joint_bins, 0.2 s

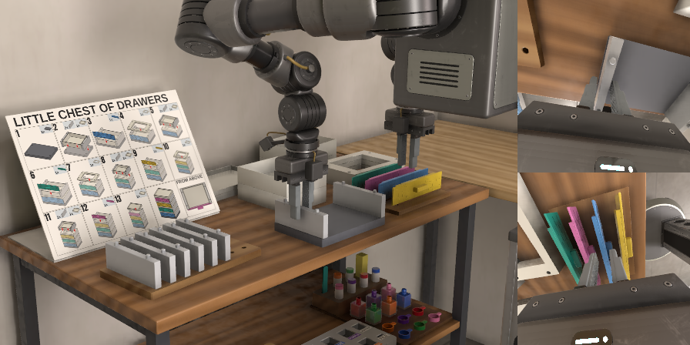R joints 90 39 -124 127 -62 -20 87, 371 -269 871, 0 0 -100, -100 6 0, 21. L joints 84 11 -120 113 -63 -17 5, 385 107 839, 0 0 -100, -8 -100 0, 24. Torso joints 800. Camera -586 1286 1361, 65 -71 -28, -74 -68 0

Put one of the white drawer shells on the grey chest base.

128 128 128 128 128 128 128 49 141 127 132 133 125 140 134 55 128
